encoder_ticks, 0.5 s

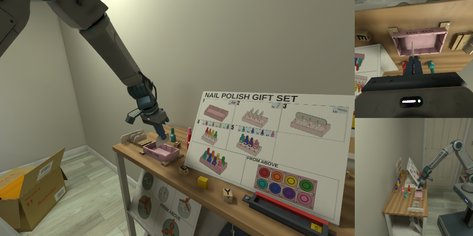R joints 28 32 26 107 -38 27 40, 621 -94 92, 35 -11 -93, 29 96 0, 2. Torso joints 519. Base. Camera 100 -441 341, 85 45 -27, 45 -89 -6
2367,2414,2338,3265,1611,2354,2507,2,519,0,0,2048

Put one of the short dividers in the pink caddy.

2380,2421,2327,3278,1605,2332,2496,0,519,0,0,2048
